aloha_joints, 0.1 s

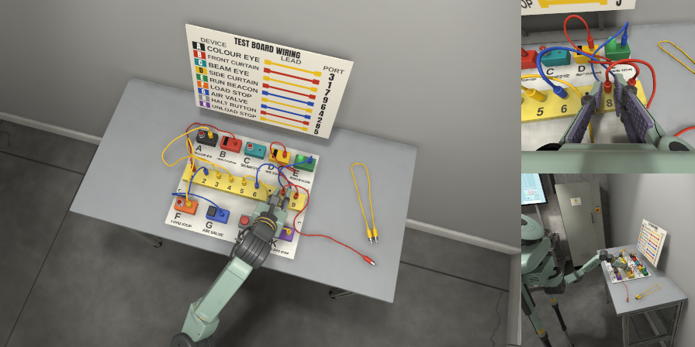R joints -86 60 58 119 122 79 -15, 756 267 933, 80 2 -60, 3 -100 0, 19. Torso joints 601. Base. Camera 437 179 2020, 31 15 -94, 42 -91 -1
[-1.496, 1.054, 1.016, 2.069, 2.133, 1.374, -0.270, 0.16, 0.601, 0.000, 0.000, 0.000]

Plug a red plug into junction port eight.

[-1.512, 1.054, 1.007, 2.091, 2.121, 1.386, -0.274, 0.23, 0.601, 0.000, 0.000, 0.000]
